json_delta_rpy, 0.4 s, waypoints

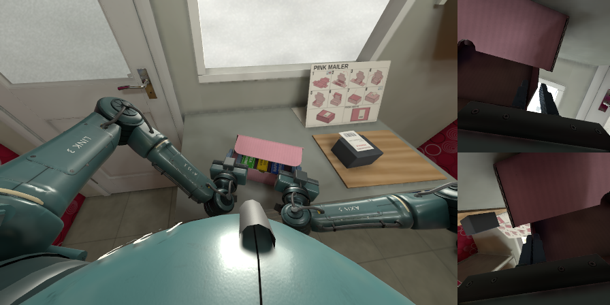R 445 -174 117, 96 -20 -18, 21 98 4, 1. L 466 32 120, 98 -11 -18, 10 99 -5, 24. Base. Head 7 49. Camera 107 10 533, 66 9 -75, 13 -99 0

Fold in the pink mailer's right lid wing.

{"right": {"position": {"x": -0.3, "y": 0.0, "z": 0.2}, "rotation": {"roll": -0.4, "pitch": -0.6, "yaw": 0.0}, "grip": 0.00}, "left": {"position": {"x": -20.5, "y": 32.5, "z": 14.3}, "rotation": {"roll": 7.4, "pitch": 5.6, "yaw": -7.1}}, "base": {"forward": 0.1, "left": -0.2, "turn_left": 0.0}, "head": {"pan": 0.1, "tilt": 0.0}}
